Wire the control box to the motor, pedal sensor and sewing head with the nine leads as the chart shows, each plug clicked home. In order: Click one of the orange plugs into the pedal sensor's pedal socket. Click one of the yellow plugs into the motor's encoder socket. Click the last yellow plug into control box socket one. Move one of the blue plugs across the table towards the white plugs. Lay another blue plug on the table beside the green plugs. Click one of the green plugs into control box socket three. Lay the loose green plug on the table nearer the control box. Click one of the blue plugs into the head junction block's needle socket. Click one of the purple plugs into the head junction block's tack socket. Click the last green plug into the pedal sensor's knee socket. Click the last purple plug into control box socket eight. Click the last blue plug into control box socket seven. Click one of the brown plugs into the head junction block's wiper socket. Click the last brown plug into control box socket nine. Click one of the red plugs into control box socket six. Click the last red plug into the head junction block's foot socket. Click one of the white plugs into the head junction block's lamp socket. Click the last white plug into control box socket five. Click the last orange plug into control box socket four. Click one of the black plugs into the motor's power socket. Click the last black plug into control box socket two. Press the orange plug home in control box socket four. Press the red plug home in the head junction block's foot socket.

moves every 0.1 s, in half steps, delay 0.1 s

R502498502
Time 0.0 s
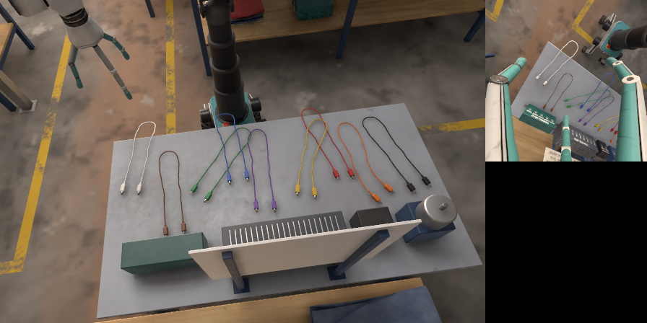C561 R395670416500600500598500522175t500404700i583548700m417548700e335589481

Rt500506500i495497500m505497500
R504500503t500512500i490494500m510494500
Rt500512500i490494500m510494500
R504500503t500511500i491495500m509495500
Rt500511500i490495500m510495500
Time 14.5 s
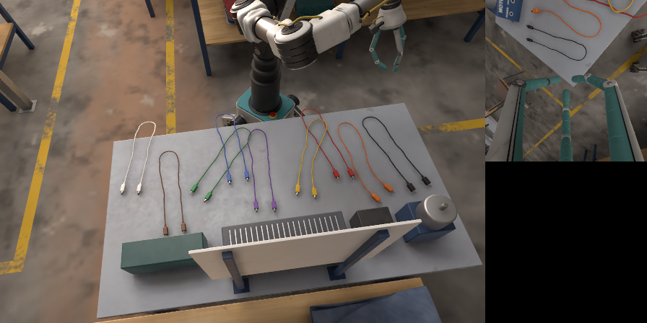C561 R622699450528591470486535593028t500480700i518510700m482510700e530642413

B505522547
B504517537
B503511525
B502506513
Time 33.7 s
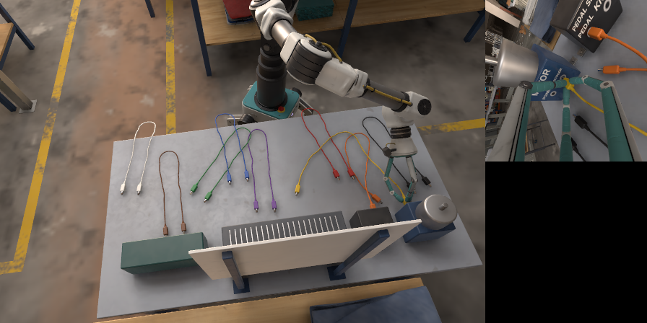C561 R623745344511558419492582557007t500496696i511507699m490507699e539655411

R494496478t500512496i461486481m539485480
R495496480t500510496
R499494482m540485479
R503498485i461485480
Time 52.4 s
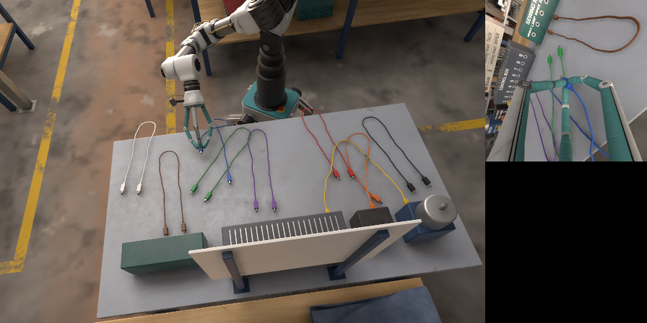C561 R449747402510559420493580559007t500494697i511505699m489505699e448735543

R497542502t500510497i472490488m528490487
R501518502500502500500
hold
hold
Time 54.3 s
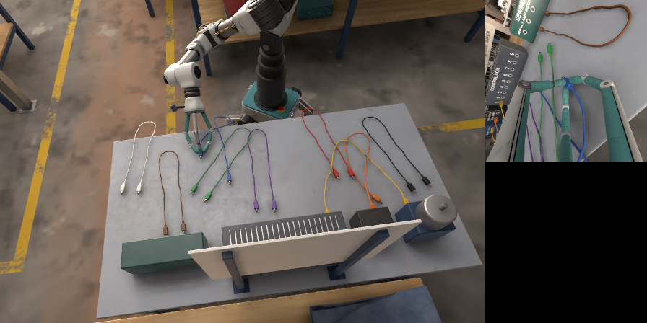C561 R448755402509559420493581558012t500493697i513506700m487506700e454739545

R502464503t500492501i505504500m495504500e486492492
R501444502t500491502e475482485
R503414501t500492502e457466479
R501392502i500501500
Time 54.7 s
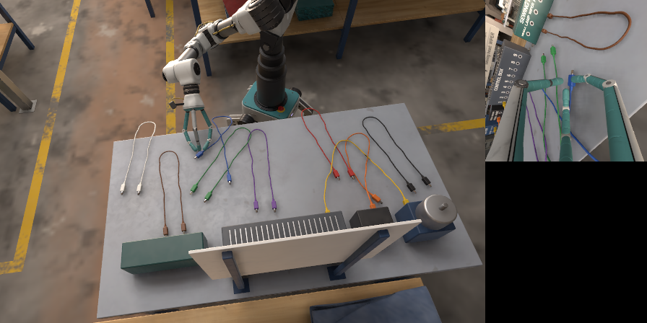C561 R448750403509559420493581558024t500485698i518510700m483509700e452738545

R503390501t500498500i499500500
R503402501
R503436501t500499500
hold
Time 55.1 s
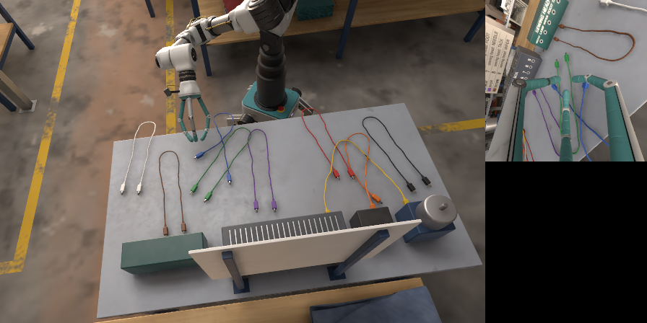C561 R448732403509559420493581559028t500480699i518511700m482510700e442729542

R503488501
R503496501
hold
hold
R501496502e499506494
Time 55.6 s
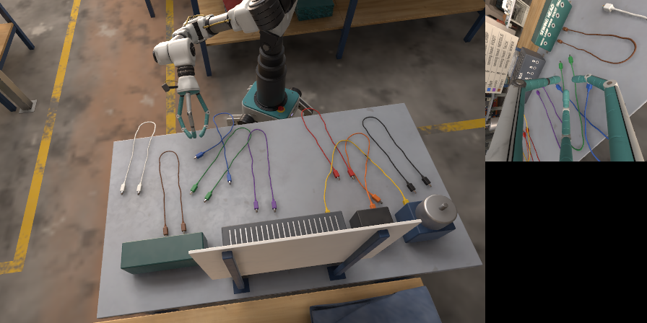C561 R448728403509559420493581559028t500480699i518510700m482510700e441726541

Re498506492
R503498501e498508492
Re496506493
hold
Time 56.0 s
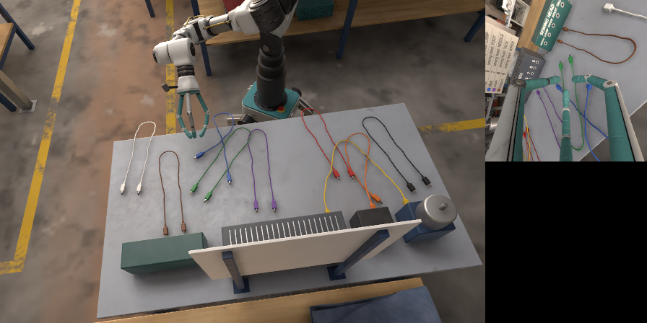C561 R448728403509559420493581559028t500480699i518510700m482510700e441727541

hold
hold
hold
hold
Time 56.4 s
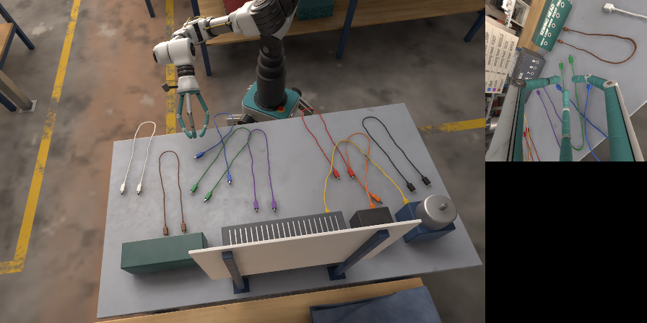C561 R448728403509559420493581558028t500480699i518510700m482510700e440727540

hold
Re494486501
Re488464514
Re479438524
Re479424531
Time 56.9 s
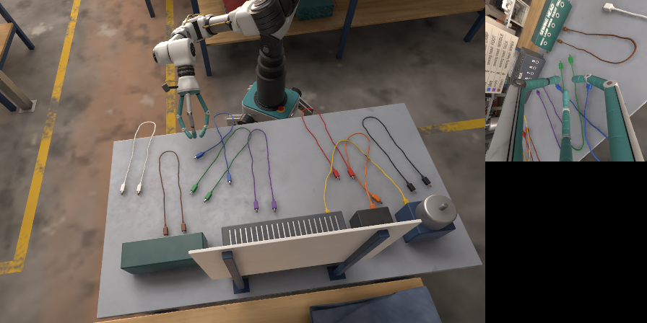C561 R448728403509559420493581559028t500480699i517510700m482510700e440725542

Re479416527
Re483430519
hold
hold
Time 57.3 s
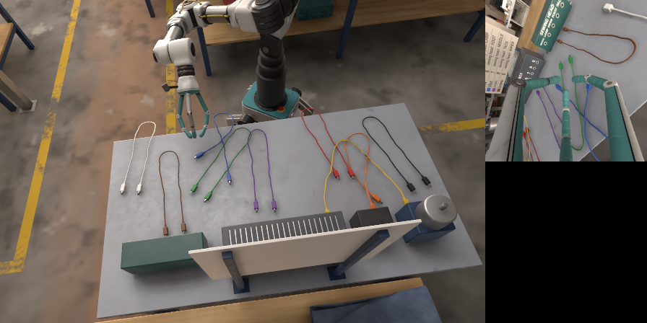C561 R448729403509559420493581559028t500480699i517510700m482510700e436711547

hold
hold
R521502488e493518472
R541508471503498501500e485538446
R570514449507496500500
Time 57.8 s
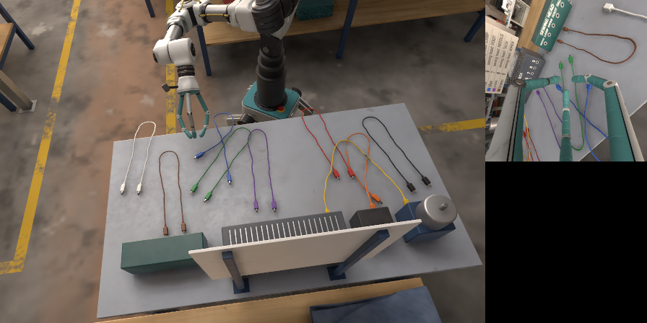C561 R449729402509559420493581559028t500480699i517510700m482510700e436710547

R587518435510496501500
R596526427514496504500
R597536424515496503500
R586552429515496503500
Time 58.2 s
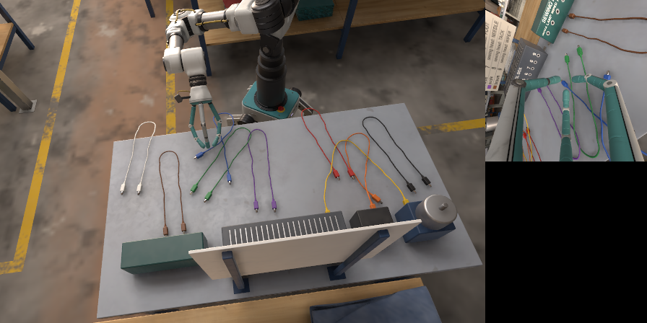C561 R462732392511563423491578562028t500480699i517510700m482510700e429712530

R569568436515498503500
R544572453511498503500
R524562470
R511540487503500501500
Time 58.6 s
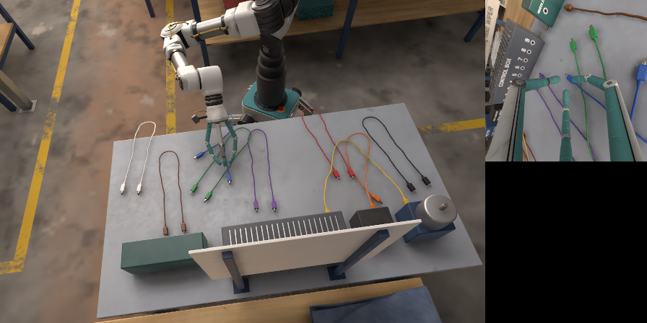C561 R474744381511570429489572569028t500480699i517510700m482510700e424711510

Re547618482
Re576666476
hold
R501498502
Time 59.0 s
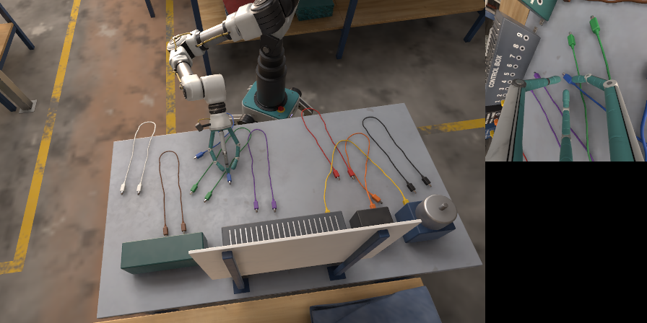C561 R476749379511570430489571569028t500480699i517510700m482510700e431727507

hold
hold
hold
hold
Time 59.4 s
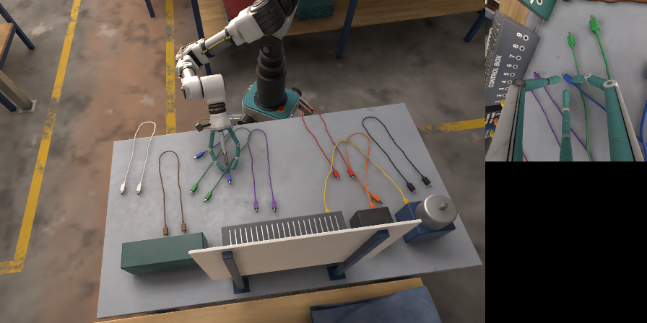C561 R476749379511571430489571570028t500480699i517510700m482510700e435734505

hold
R499498503
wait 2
R502510487500502500500
R502522476t500503500i498498500m504498499
R504534472t500505500i496497500m505497499
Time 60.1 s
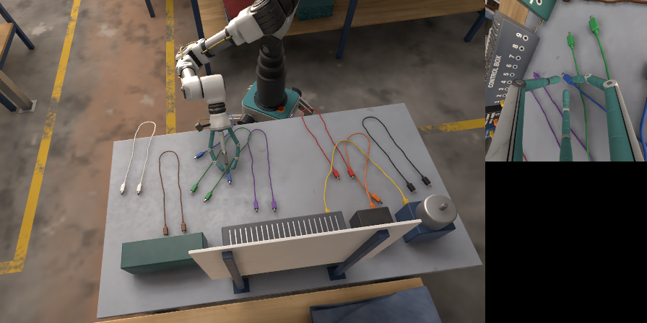C561 R475750379511571430489571570028t500480699i517510700m482510700e435734505

R503536477500502500500t500505500i496497500m505497500
R503526489t500505500i495497500m504498500
Rt500505500i495498500m504498500
Rt500505500i499501500m501500500
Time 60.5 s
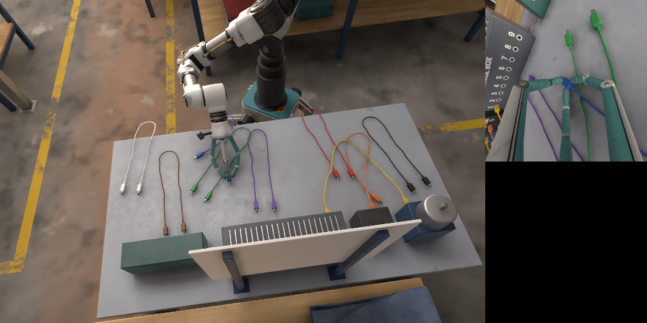C561 R476756374510571430490571570017t500486699i513507700m487507699e436737503

Rt500501499i497500499m502500499
Rt500507497i489495496m511495496
Rt500514494i480490492m519490492
Rt500519493i475488489m524488490
R501496502
R499482503497506499500t500516494
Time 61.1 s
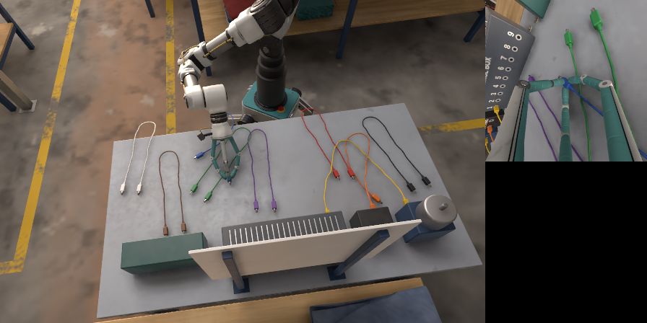C561 R476756374510571430490571570010t500490698i511504699m489504699e436737503

R496466505497512499500i475489489m524489490
R486456508494524501500t500512496m525488489
R477456511489534502500i475488488
R465468516488542503500
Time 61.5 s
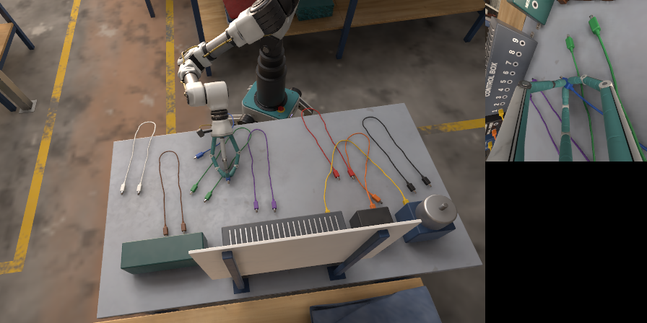C561 R475752375506569428494572569008t500493697i511505699m489505699e436737502

R457484518487544501500
R455504517487544501500
R457520514487542501500t500511496i474489488m526489488
R470534508489536502500
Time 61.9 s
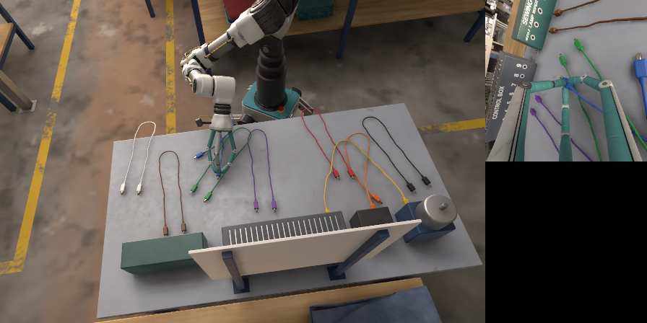C561 R466748377487564424511577563008t500493697i511504699m489504699e439741504

R485540502492528502500
R495530499495518503500
hold
Ri473490488m526490488
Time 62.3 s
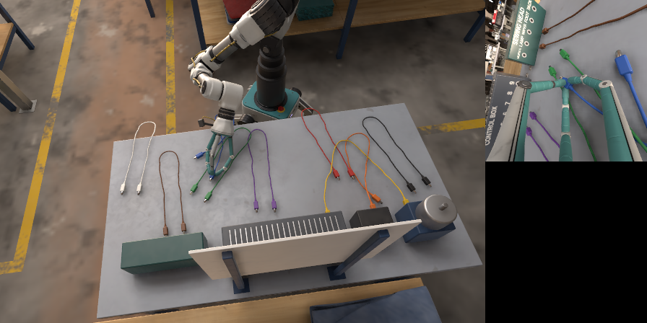C561 R462754377472559424521581556008t500493697i511504699m489505699e445748506

R501500502
hold
R501498502t500508498i479492492m521493492
R500498504t500503500i493497498m507497498
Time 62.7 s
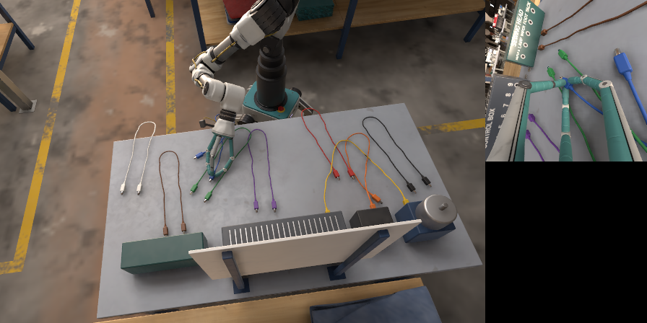C561 R461755377471559425521581555008t500493697i511505699m489505699e446749506

Rt500499500i501500500m499500500
Ri501500500m499500500
R502496503t500498499i501501499m499501499
R502490503t500497500i501501500m499501500
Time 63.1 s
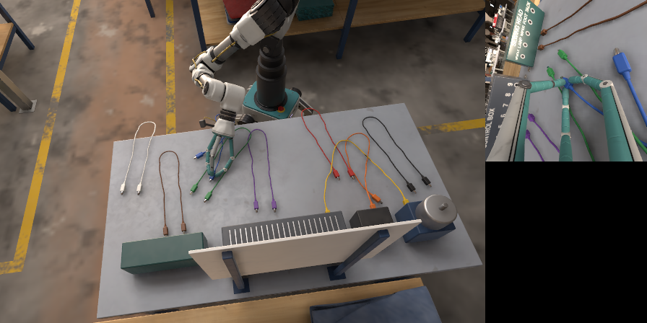C561 R461755377471559425521581555012t500492698i513505700m487506699e446749506

R501484506t500493501i504503500m495503500
R502468503t500492501i504504500m495503500
R501454502502502499500t500493501m497503500
R502430492505508497500t500495501
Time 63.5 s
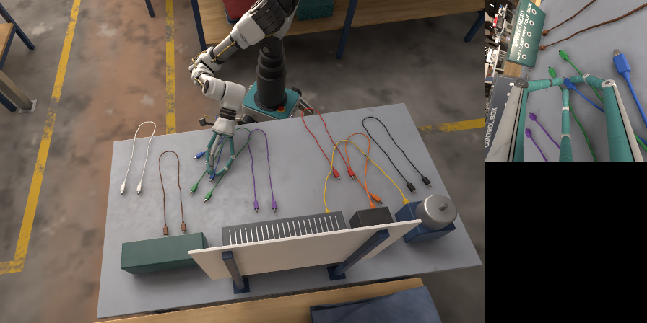C561 R462753378471559424521581555022t500485698i516508699m483508699e445748506

R501416478510512494500t500497501e471460385
R504426451514516492500e460428357
R504452428515518494500e456402354
R503498422515520494500e468414382
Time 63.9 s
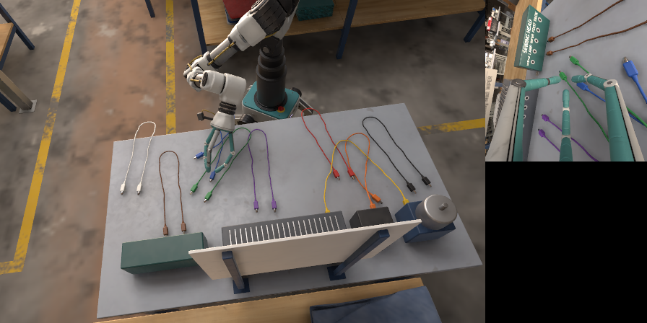C561 R462741374469563429526578557027t500480699i518510699m483510699e441742489

R499536431513518495500e490446416
R496552454509512495500
R494548474505506497500
R496530489
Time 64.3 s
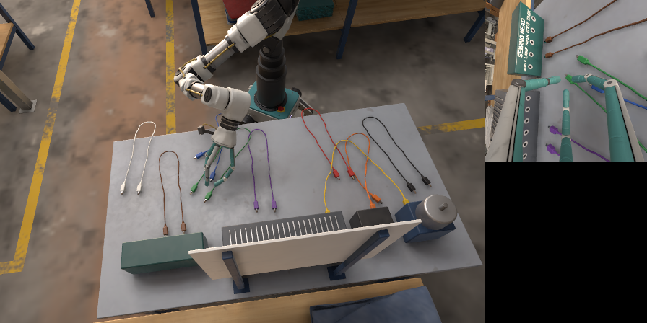C561 R461745363464570438535571560027t500480699i518510699m483510699e437731473

hold
R501502502500500500500
hold
hold
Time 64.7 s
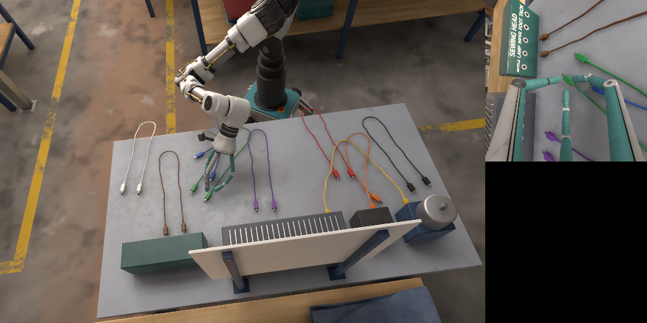C561 R461749361464571439536571561027t500480699i518510699m483510699e438731473

R492508491
R486522480t500502500i498499500m502499500
R484534477500498500500t500504500i496498500m504498500
R489534481t500504500
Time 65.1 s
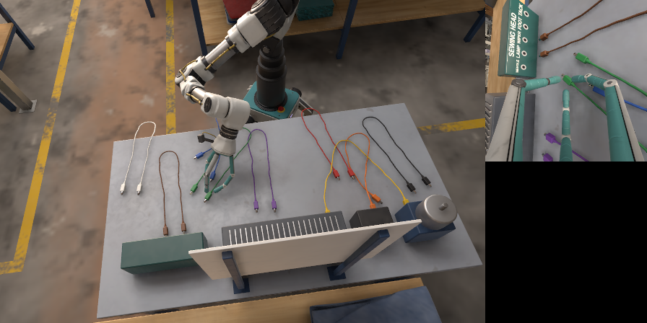C561 R460751359464571440536571561027t500480699i517510699m483510699e438732473

R493524492t500504500i496498500m504498500
Rt500504500i496498500m503498500
Rt500504500m503498500
Rt500504500i501502500m499502500
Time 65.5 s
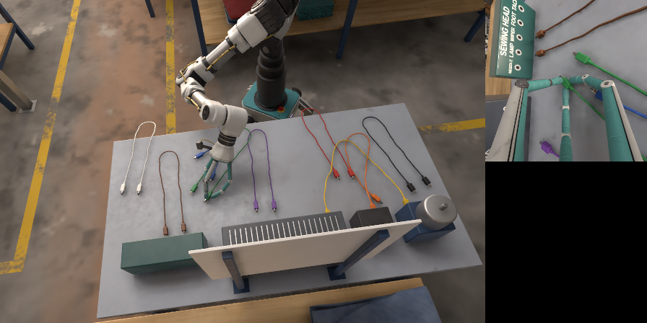C561 R458756357464571439536571561016t500486699i513506699m487506699e438733473

Rt500501500i501502500
Rt500506498i491496497m509496497
Rt500509496i486493495m514493495
R501496502t500506498i490495497m510495497
R504476500t500506498i490496497m511496497
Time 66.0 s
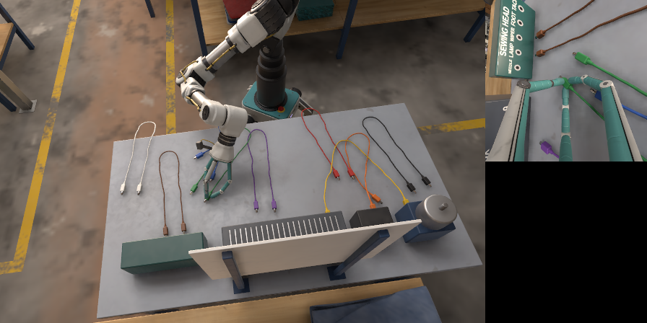C561 R458756357464571439536571561011t500490698i511505699m488505699e438733474

R512452500t500506498i488495496m512495496
R522420498497496499500t500506498i486494495m514494495
R537398499496490500500t500507497i484493494m515494494
R560394495496482500500i483493494m517493494
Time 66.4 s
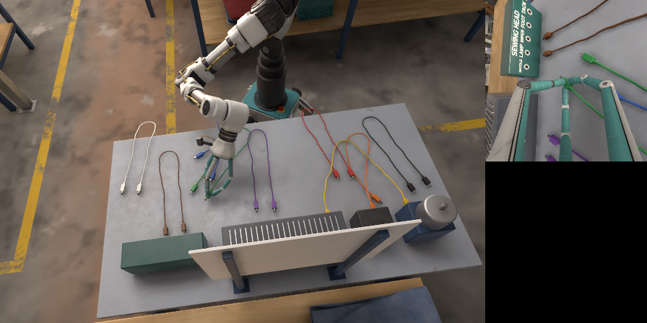C561 R461747356465571438535571561010t500491698i511505699m488505699e438731470

R582402493494474501500t500508497i482492493m519492493
R603426490494472501500t500508497i480492492m520492492
R618450488492470502500t500509497i478491491m521491491
R626470486492470502500t500510496i477491490m523491490
